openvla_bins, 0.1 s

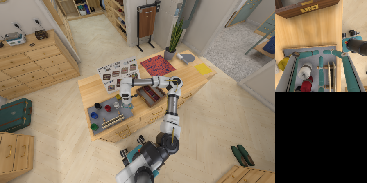R -85 144 900, 0 51 86, -12 85 -50, 17, tips 0 -15 200, 13 8 199, -13 8 199. Camera 926, 0 -52 -85

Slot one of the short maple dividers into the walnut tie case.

114 138 123 127 121 116 26 128 128 128 128 128 128 128 128 128
